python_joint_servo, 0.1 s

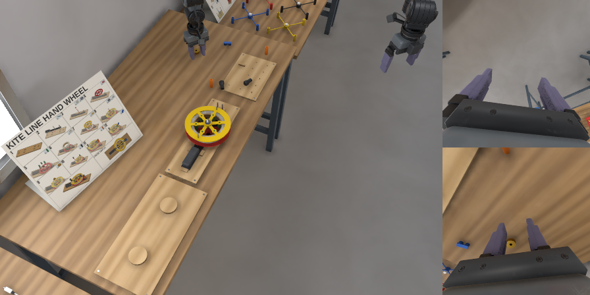R joints -19 68 -87 69 16 -1 -100, -86 -569 877, 0 0 -100, 15 -99 0, 42. L joints 16 -10 -30 84 0 -103 32, 463 -18 1118, 0 0 -100, 0 100 0, 94. Torso joints 743. Base. Camera 1260 -938 2097, -55 20 -81, 34 94 0
right.servo_j([-0.324, 1.184, -1.518, 1.212, 0.275, -0.017, -1.749])
right.gripper.move(0.042)
left.servo_j([0.283, -0.174, -0.531, 1.469, -0.005, -1.800, 0.561])
left.gripper.move(0.094)
torso.move(0.743)
base.move(0.000, 0.000, 0.000)

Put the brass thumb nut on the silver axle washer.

right.servo_j([-0.423, 1.086, -1.532, 1.101, 0.390, -0.002, -1.733])
left.servo_j([0.284, -0.174, -0.532, 1.469, -0.005, -1.800, 0.562])
